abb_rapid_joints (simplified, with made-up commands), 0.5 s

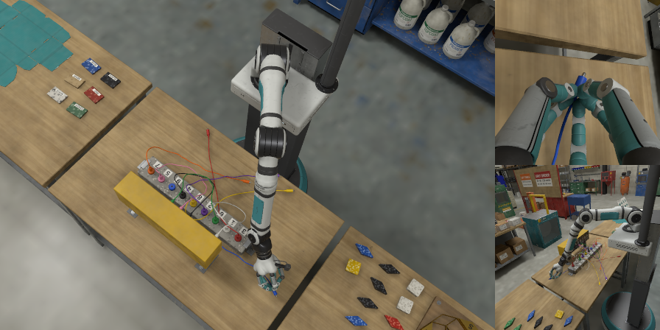R joints -35 78 78 -46 -24 132, 607 466 60, 35 60 -72, 71 -67 -21, 7, tips 0 -12 145, 10 -4 143, 7 8 144, -5 10 145, -11 -6 145. Torso joints 935. Base. Camera 1022 525 1965, -37 -22 -90, -61 79 6
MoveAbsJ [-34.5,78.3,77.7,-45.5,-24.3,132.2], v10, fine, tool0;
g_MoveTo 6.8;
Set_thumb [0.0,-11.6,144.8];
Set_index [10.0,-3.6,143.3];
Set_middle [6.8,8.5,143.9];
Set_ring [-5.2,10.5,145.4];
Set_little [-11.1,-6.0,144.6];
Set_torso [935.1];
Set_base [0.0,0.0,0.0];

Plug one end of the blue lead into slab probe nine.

MoveAbsJ [-34.5,75.6,80.1,-46.1,-24.1,132.8], v30, fine, tool0;
g_MoveTo 0.0;
Set_thumb [0.0,-7.5,142.6];
Set_index [5.2,-1.6,140.5];
Set_middle [3.3,4.5,141.0];
Set_ring [-1.5,2.5,140.6];
Set_little [-4.4,-1.3,140.4];
Set_base [0.1,-0.1,0.0];
